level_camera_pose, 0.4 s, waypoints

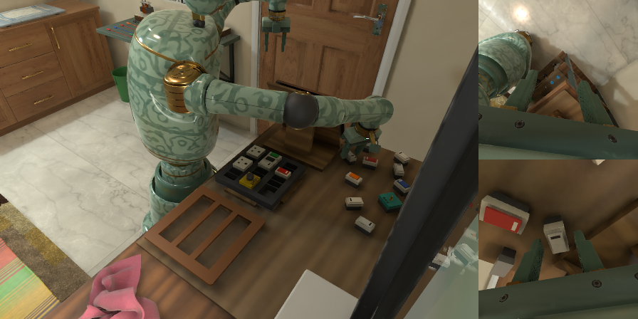R 378 687 862, -9 96 25, -95 0 -32, 44. L 145 498 1336, 0 100 0, 100 0 -4, 57. Base. Camera 740, -1 64 77, 100 1 0
R595672465491596525405500468044 L536625584500600500600500496057 B500500500

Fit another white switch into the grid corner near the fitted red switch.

R595673465492596525405500468044
